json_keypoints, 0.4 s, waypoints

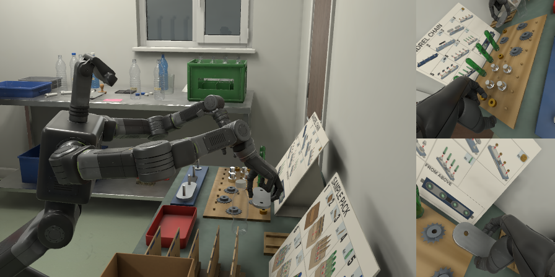R 643 -253 935, -7 1 -100, 96 -25 -8, 51, tips 15 13 125, 24 79 125, 7 79 125, -10 42 56, -22 41 51. L 622 202 931, 1 -1 -100, -61 79 -2, 27, tips 15 -18 125, 15 -76 125, 6 -43 75, -10 -40 66, -21 -39 59. Base. Camera 310 -1473 1475, 13 95 -27, 99 -13 1
{"right": {"points": [651.8, -255.1, 1055.0, 608.8, -244.3, 938.0, 677.2, -262.3, 932.7], "thumb": [15.1, 13.3, 124.6], "index": [23.7, 79.1, 125.3], "middle": [6.6, 79.3, 125.0], "ring": [-10.2, 41.9, 56.4], "little": [-21.9, 41.4, 51.4]}, "left": {"points": [620.7, 203.3, 1050.7, 607.7, 220.4, 930.4, 636.4, 183.2, 931.2], "thumb": [15.4, -17.6, 124.8], "index": [15.2, -75.8, 125.4], "middle": [6.3, -43.3, 74.5], "ring": [-9.6, -39.9, 66.2], "little": [-21.3, -39.0, 59.2]}, "base": [0.0, 0.0, 0.000]}

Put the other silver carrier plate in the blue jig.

{"right": {"points": [598.7, -123.1, 1067.2, 557.1, -111.9, 951.8, 610.7, -126.1, 944.6], "thumb": [16.1, 31.6, 122.3], "index": [22.8, 69.9, 124.4], "middle": [6.2, 70.1, 123.2], "ring": [-10.6, 41.7, 56.7], "little": [-21.5, 41.3, 51.4]}, "left": {"points": [636.1, 197.1, 1037.7, 628.6, 218.0, 917.5, 644.3, 173.9, 918.0], "thumb": [15.2, -17.7, 124.8], "index": [15.2, -76.1, 124.6], "middle": [6.0, -43.4, 74.9], "ring": [-9.6, -40.0, 66.3], "little": [-21.1, -38.9, 59.6]}, "base": [0.1, -0.3, 0.000]}
